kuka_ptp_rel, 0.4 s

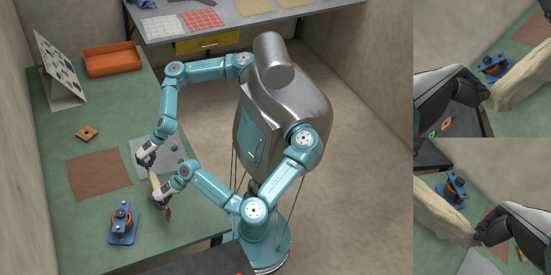R joints 79 31 -91 98 40 -71 76, 545 -116 167, 0 0 -100, 100 0 0, 0, tips 15 35 124, 21 47 125, 4 45 123. L joints 63 26 -69 96 30 -81 63, 545 95 166, 0 0 -100, -100 1 0, 0, tips 15 -42 122, 21 -46 124, 4 -47 126. Torso joints 393. Base. Camera 777 954 1512, -29 -61 -73, -92 40 3

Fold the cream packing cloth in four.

R: PTP_REL {A1 0.13, A2 -0.25, A3 0.20, A4 -0.92, A5 0.37, A6 0.35, A7 -0.67}
L: PTP_REL {A1 0.27, A2 -0.31, A3 0.15, A4 -0.91, A5 0.23, A6 0.33, A7 -0.50}
